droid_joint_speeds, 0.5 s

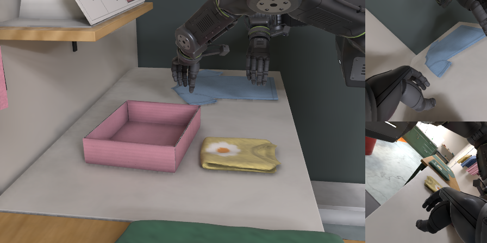R joints 74 40 -75 132 88 -61 -6, 324 9 98, -1 7 -100, -10 99 7, 28, tips 13 19 105, 18 59 105, 3 60 105, -11 60 102, -23 61 91. L joints 123 43 -137 108 -44 20 142, 510 104 97, 6 -13 -99, -42 90 -14, 28, tips 12 -19 104, 17 -60 105, 4 -60 105, -10 -60 103, -23 -62 91. Torso joints 618. Base. Camera 243 1186 429, 24 -90 -37, -97 -26 -1

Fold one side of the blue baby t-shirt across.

[0.00, -0.01, 0.00, -0.01, -0.01, 0.00, 0.00, 0.65, 0.000, 0.000, 0.000, 0.000, 0.000, 0.000, 0.000, 0.000, 0.000, 0.000, 0.000, 0.000, 0.000, 0.000, 0.000, -0.01, 0.01, 0.01, -0.01, 0.00, 0.01, -0.01, 0.65, 0.000, 0.000, 0.000, 0.000, 0.000, 0.000, 0.000, 0.000, 0.000, 0.000, 0.000, 0.000, 0.000, 0.000, 0.000, 0.000, -0.042, -0.188, -0.101]
